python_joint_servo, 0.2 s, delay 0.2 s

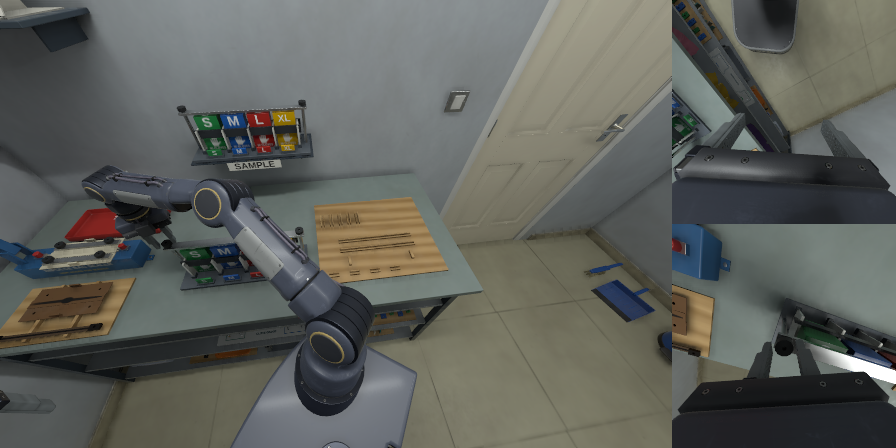R joints 3 62 22 37 -39 87 -136, 667 -202 178, 0 0 -100, -53 -85 0, 33. L joints -15 12 2 98 -20 77 24, 409 176 302, 0 0 -100, 0 100 0, 110. Torso joints 566. Base. Head -63 49. Camera 9 -70 737, 29 -59 -75, -89 -45 0
right.servo_j([0.044, 1.090, 0.375, 0.639, -0.677, 1.517, -2.379])
right.gripper.move(0.033)
left.servo_j([-0.269, 0.209, 0.043, 1.709, -0.350, 1.349, 0.411])
left.gripper.move(0.110)
torso.move(0.566)
base.move(0.000, 0.000, 0.000)
head.move(-1.106, 0.854)

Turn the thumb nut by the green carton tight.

right.servo_j([0.056, 1.099, 0.426, 0.633, -0.723, 1.534, -2.889])
right.gripper.move(0.027)
head.move(-1.104, 0.854)
